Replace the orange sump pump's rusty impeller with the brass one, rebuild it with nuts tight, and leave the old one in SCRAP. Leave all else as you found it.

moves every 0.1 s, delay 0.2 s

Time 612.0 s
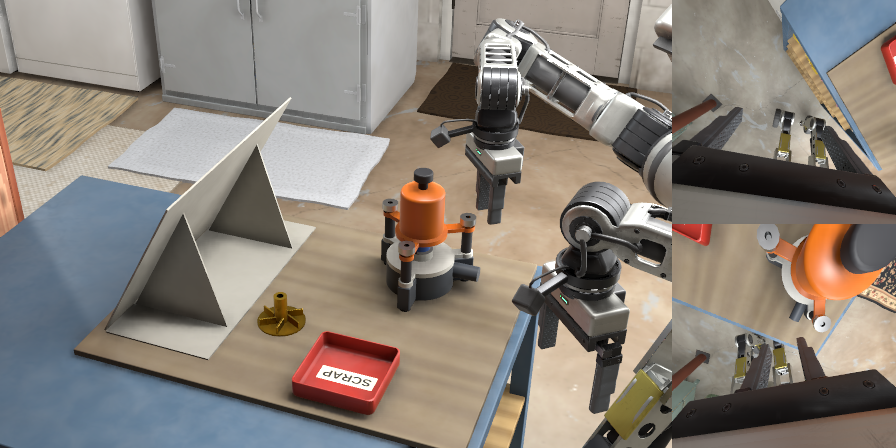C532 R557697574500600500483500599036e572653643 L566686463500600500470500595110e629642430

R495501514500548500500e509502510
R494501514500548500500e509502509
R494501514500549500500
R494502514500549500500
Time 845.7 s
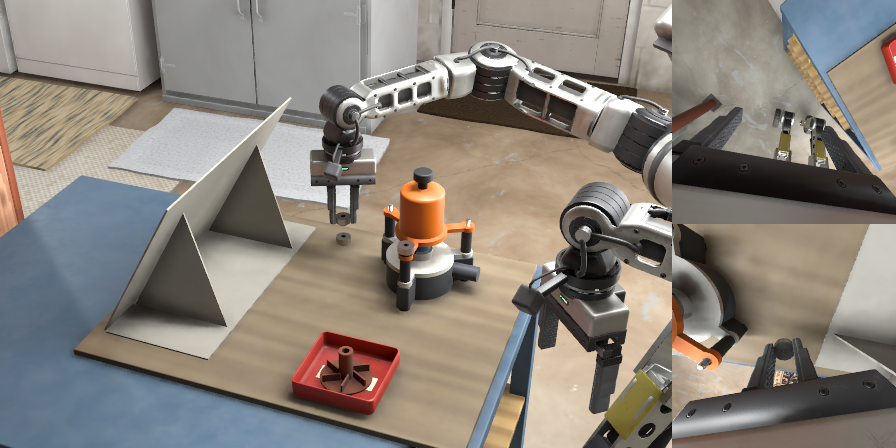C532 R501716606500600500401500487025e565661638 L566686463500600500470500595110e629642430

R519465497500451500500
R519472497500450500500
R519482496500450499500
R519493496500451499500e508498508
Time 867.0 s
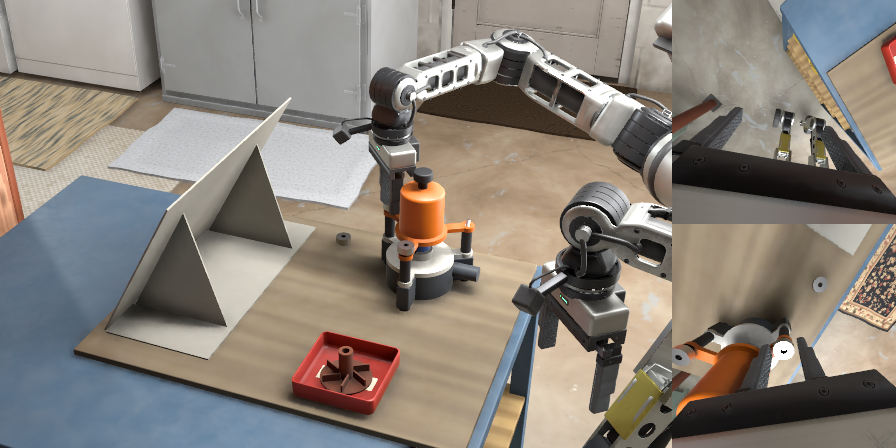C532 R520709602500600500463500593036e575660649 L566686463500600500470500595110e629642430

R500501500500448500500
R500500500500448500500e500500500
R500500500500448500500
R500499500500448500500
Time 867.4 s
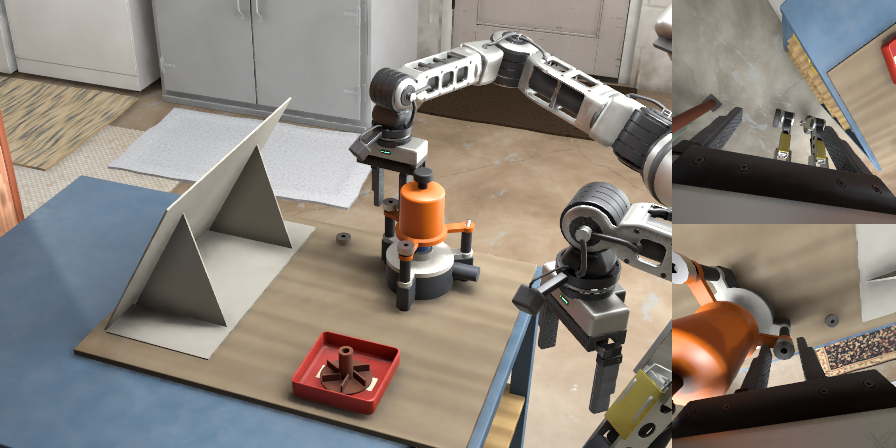C532 R520709602500600500408500539036e575661649 L566686463500600500470500595110e629642430

R500500500500448500500
R500500500500448500500e500500500
R500500500500448499500
R500500500500448499500
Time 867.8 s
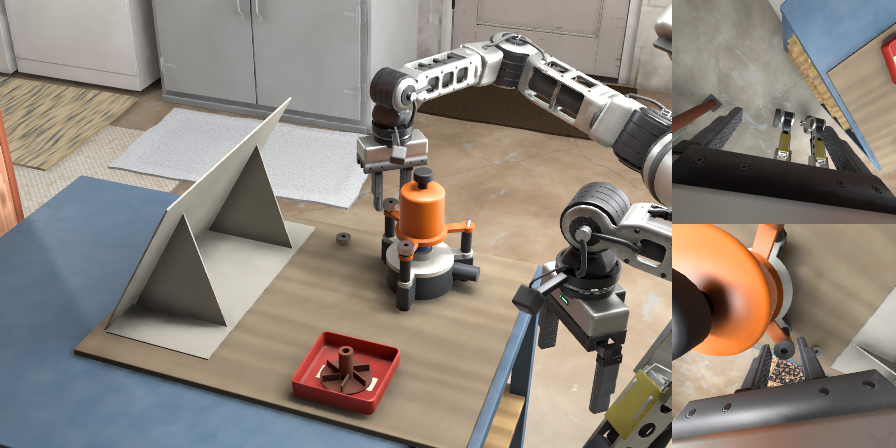C532 R520709602500600500407500463036e575661649 L566686463500600500470500595110e629642430

R500500500500448500500
R500500500500448500500e500500500
R500500500500448500500
R500500500500449500500
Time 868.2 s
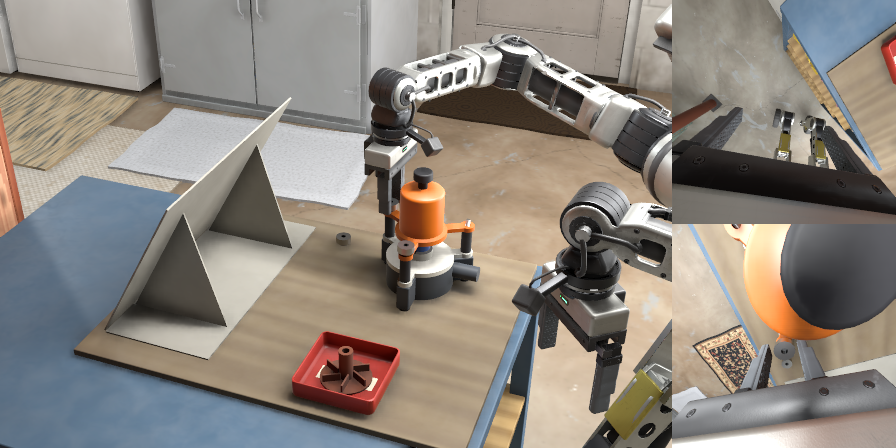C532 R520709602500600500461500408036e575662649 L566686463500600500470500595110e629642430

R500500500500452500500
R500500500500470500500
R500500500500489500500
hold
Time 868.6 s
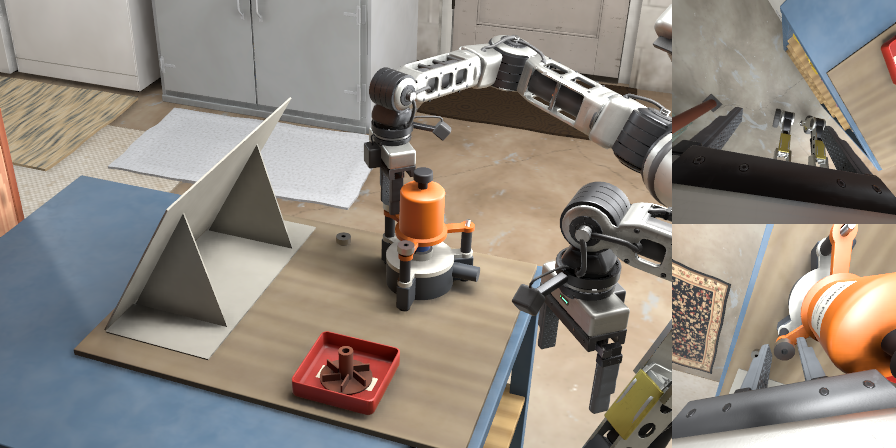C532 R520709602500600500535500406036e574663649 L566686463500600500470500595110e629642430

hold
R500500500500501500464
hold
hold
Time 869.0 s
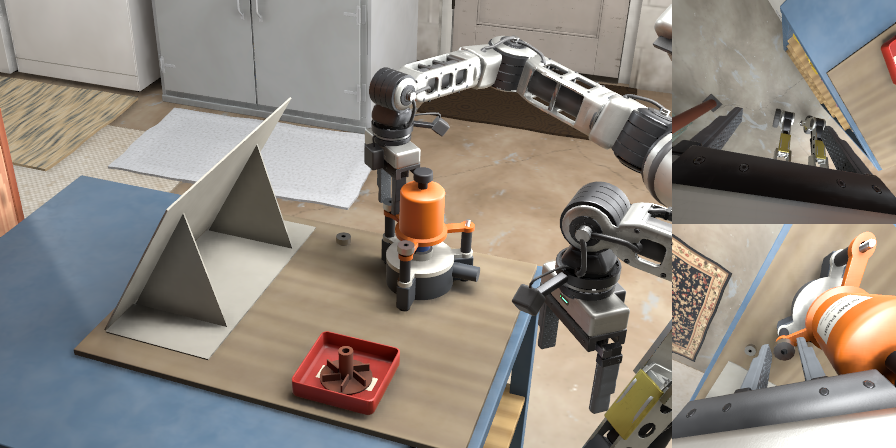C532 R520709602500600500544500410036e574663649 L566686463500600500470500595110e629642430

hold
R500500500500504500500
R500500500500522500500e501496500
R500500500500542500500
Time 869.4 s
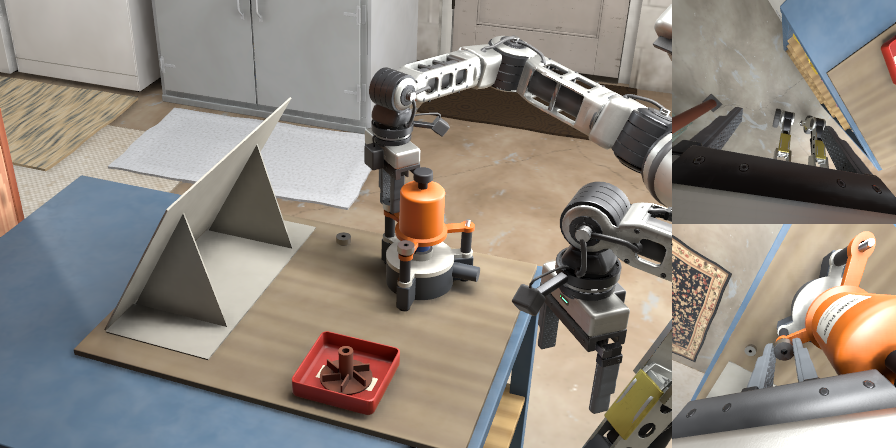C532 R520709602500600500544500410025e574663649 L566686463500600500470500595110e629642430

R500500500500551500500
R500500500500553500500
R500500500500554500500e501497500
R500500501500554500500
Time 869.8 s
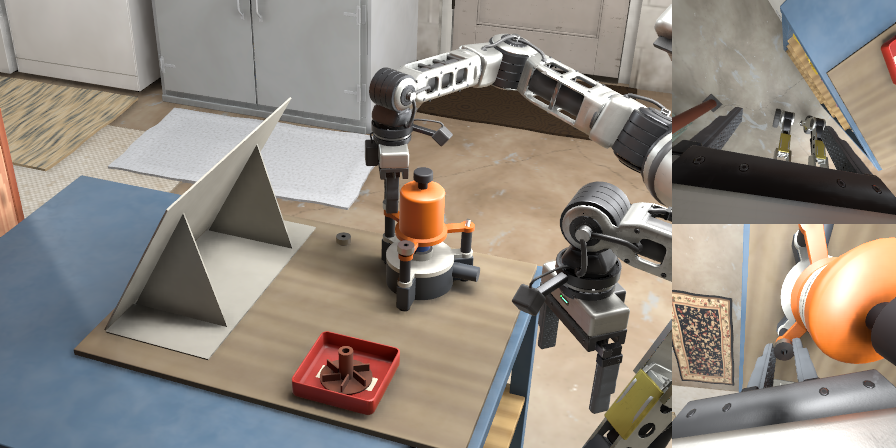C532 R520709602500600500493500400025e575662649 L566686463500600500470500595110e629642430

R500500501500553500500
R500500501500553500500
R500500501500554500500e501497500
R500500501500554500500
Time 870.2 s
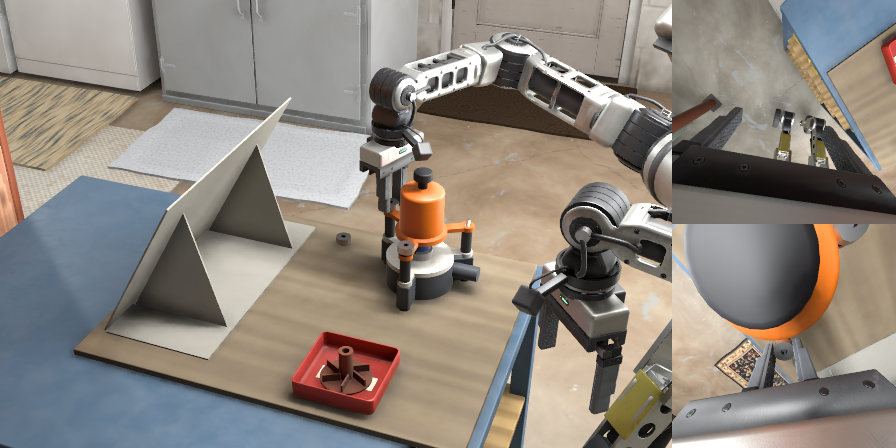C532 R520709602500600500423500436025e575661649 L566686463500600500470500595110e629642430

R500500501500553500500
R500500501500553500500
R500500501500554500500e501497500
R500500501500554500500
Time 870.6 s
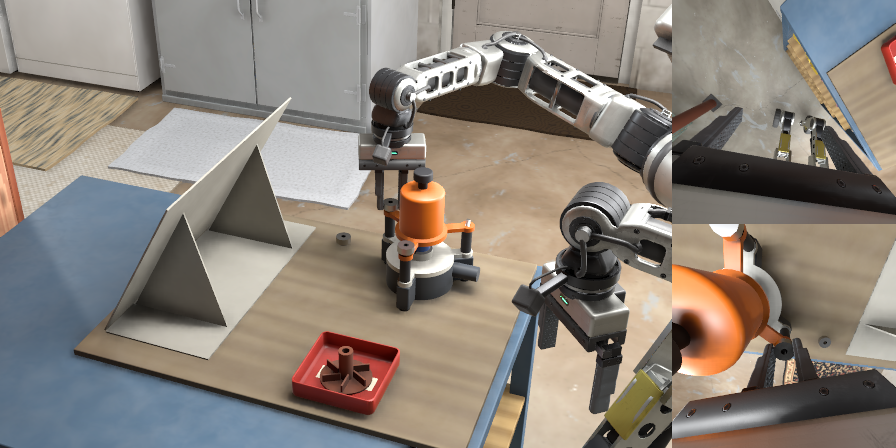C532 R520709602500600500401500511025e575661649 L566686463500600500470500595110e629642430

R501500501500554500500
R501500501500553500500
R501500501500553500500e501496500
R501500501500554500500
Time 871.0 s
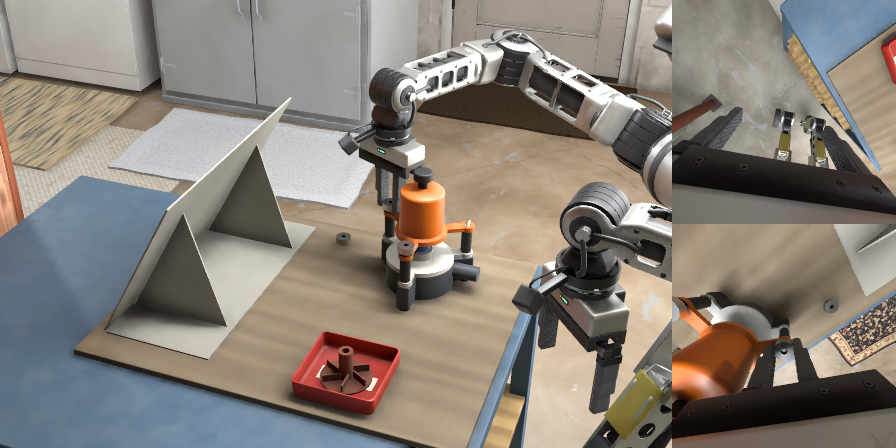C532 R520709602500600500440500580025e575660649 L566686463500600500470500595110e629642430

R501500501500554500500
R501500501500554500500
R501500500500555499500
R501500500500556499500e500494498
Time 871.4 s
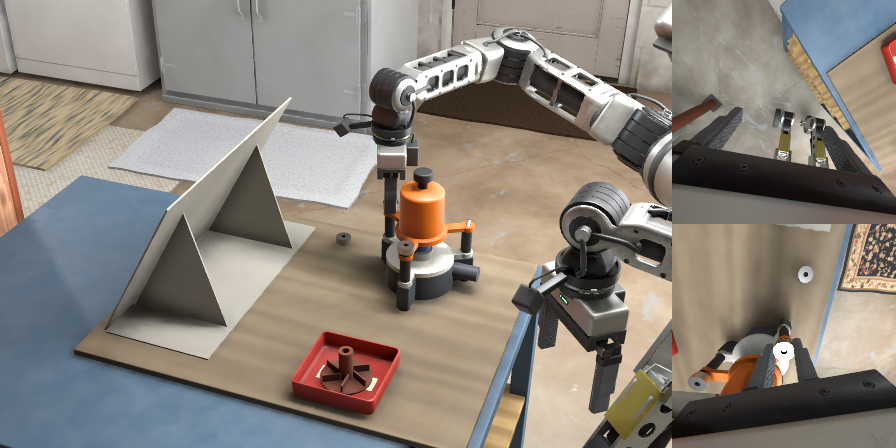C532 R520709602499600500515500599025e575659649 L566686463500600500470500595110e629642430

R500500501500556500500
R500500501500552500500
R500500501500532500500
R500500501501512500500
